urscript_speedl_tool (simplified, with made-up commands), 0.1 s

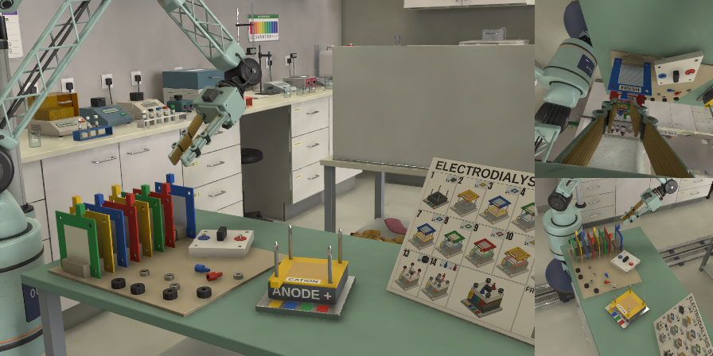R -239 333 1665, -48 58 -66, 81 0 -59, 32. Base. Camera 1397, -1 23 97, 100 3 0

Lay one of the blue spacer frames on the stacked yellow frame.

speedl(in_tool([0.008, 0.001, 0.031, 0.00, 0.00, 0.00]), a=5)
rq_move(217)
set_base([0.000, 0.000, 0.00])
